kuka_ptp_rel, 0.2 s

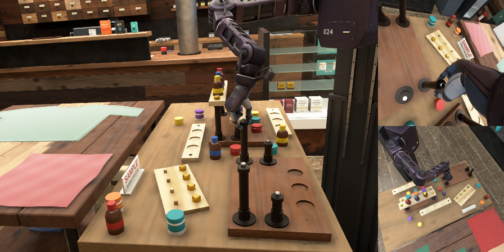R joints 88 28 -116 105 59 -66 100, 465 -55 151, -30 6 -95, 93 -18 -31, 10, tips 9 23 104, 15 53 105, 5 38 53, -8 36 47, -18 35 43. Torso joints 779. Base. Camera 1058 610 477, -48 -81 -34, -84 54 -7

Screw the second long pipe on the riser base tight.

PTP_REL {A1 1.05, A2 -0.52, A3 -1.03, A4 0.21, A5 0.70, A6 -0.09, A7 2.60}
GRIP(0.0)
SET_thumb({thumb_x 0.9, thumb_y 0.2, thumb_z -0.6})
SET_torso({t1 -2.0})
